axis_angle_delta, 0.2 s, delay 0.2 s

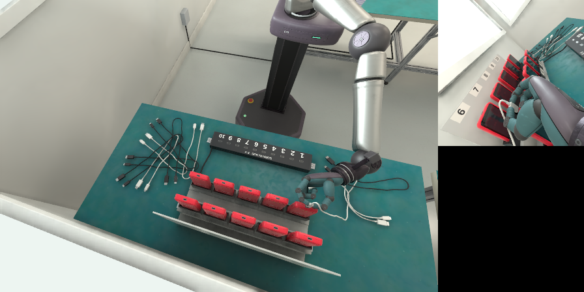R 815 186 163, 99 -10 -7, -10 -99 -4, 2, tips 17 34 106, 19 56 108, 7 45 63, -10 43 56, -22 41 51. Base. Camera 985 17 754, -41 -21 -89, -35 93 -6

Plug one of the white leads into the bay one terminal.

position: 0.1 -0.1 -0.5; rotation: 0.40 0.91 -0.05 0.5; gripper: 0.0; thumb: 0.2 1.4 -0.7; index: 0.2 -1.4 -0.9; middle: 0.0 0.0 0.0; ring: 0.0 -0.1 0.1; little: 0.0 0.0 0.0
